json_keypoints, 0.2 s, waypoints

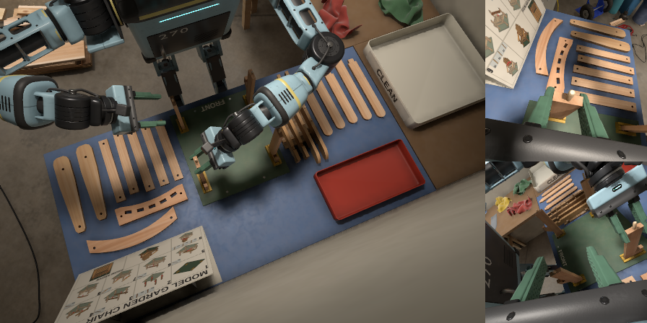R 366 -172 335, -1 79 -61, 95 -19 -26, 60. L 502 -128 204, 1 -72 -70, -100 0 -1, 35. Base. Camera 782 -126 1112, -25 13 -96, 38 93 3
{"right": {"points": [367.5, -267.2, 408.1, 328.3, -164.7, 345.1, 403.7, -179.8, 324.1]}, "left": {"points": [501.2, -41.5, 288.0, 474.6, -127.7, 204.2, 529.7, -127.7, 204.8]}, "base": [0.0, 0.0, 0.000]}

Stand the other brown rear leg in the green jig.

{"left": {"points": [500.9, -41.6, 283.1, 492.2, -127.7, 199.3, 512.2, -127.7, 199.6]}, "base": [0.1, 0.0, 0.000]}
